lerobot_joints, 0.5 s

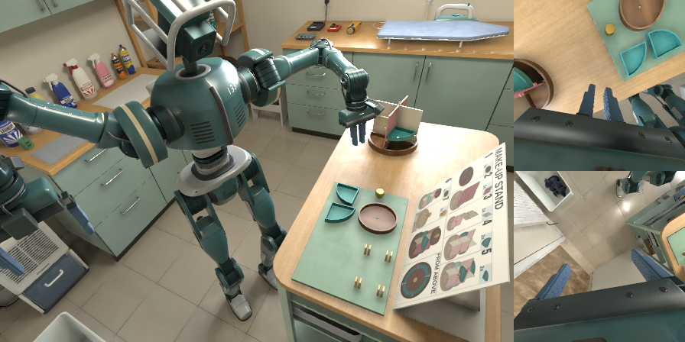R joints 13 134 -8 98 133 -92 1, 321 -467 1273, 0 0 -100, 0 100 0, 110. L joints 121 102 -123 131 -99 84 14, 318 394 1022, 17 -3 -99, -29 -96 -2, 17. Torso joints 473. Base. Camera 822 -325 1667, -65 39 -65, 61 78 -14
{"right_j1.pos": 13.1, "right_j2.pos": 133.6, "right_j3.pos": -7.9, "right_j4.pos": 98.3, "right_j5.pos": 133.1, "right_j6.pos": -91.6, "right_j7.pos": 0.7, "right_grip.pos": 100, "left_j1.pos": 121.4, "left_j2.pos": 101.8, "left_j3.pos": -122.5, "left_j4.pos": 130.8, "left_j5.pos": -99.2, "left_j6.pos": 83.7, "left_j7.pos": 13.5, "left_grip.pos": 15, "t1.pos": 473.3, "forward.pos": 0.0, "left.pos": 0.0, "turn_left.pos": 0.0}

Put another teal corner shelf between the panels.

{"right_j1.pos": 13.2, "right_j2.pos": 133.4, "right_j3.pos": -8.1, "right_j4.pos": 98.7, "right_j5.pos": 132.9, "right_j6.pos": -91.3, "right_j7.pos": 0.8, "right_grip.pos": 100, "left_j1.pos": 104.4, "left_j2.pos": 71.5, "left_j3.pos": -124.5, "left_j4.pos": 127.9, "left_j5.pos": -100.6, "left_j6.pos": 69.5, "left_j7.pos": 27.5, "left_grip.pos": 15, "t1.pos": 475.8, "forward.pos": 0.0, "left.pos": 0.0, "turn_left.pos": 0.0}
